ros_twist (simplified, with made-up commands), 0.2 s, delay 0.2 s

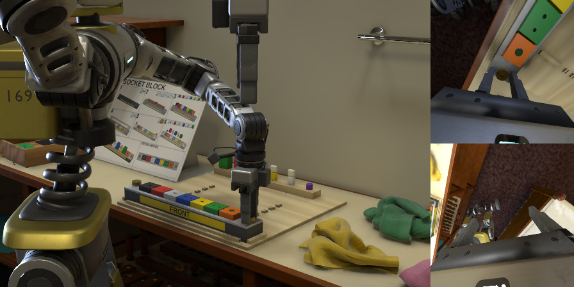R 313 -345 1229, 0 0 -100, 0 -100 0, 110. L 348 195 845, 0 0 -100, 41 91 0, 34. Base. Camera 273 -1180 1361, 0 97 -24, 100 0 0

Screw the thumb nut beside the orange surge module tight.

right_twist: {linear: {x: 0.000, y: 0.000, z: 0.000}, angular: {x: 0.00, y: 0.00, z: 0.00}}
right_gripper: {position: 0.110}
left_twist: {linear: {x: 0.000, y: 0.000, z: 0.000}, angular: {x: 0.00, y: 0.00, z: 1.48}}
left_gripper: {position: 0.039}
cmd_vel: {linear: {x: 0.000, y: 0.000}, angular: {z: 0.00}}
